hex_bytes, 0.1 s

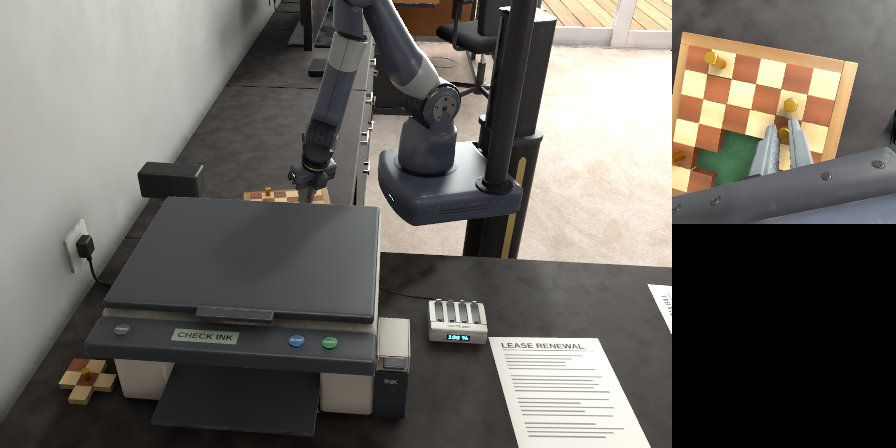R -74 809 1369, -20 94 27, 81 1 58, 13. Base. Camera 855, 0 54 84, 100 0 0

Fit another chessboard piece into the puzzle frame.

7FB80480B800800800FF6800800800
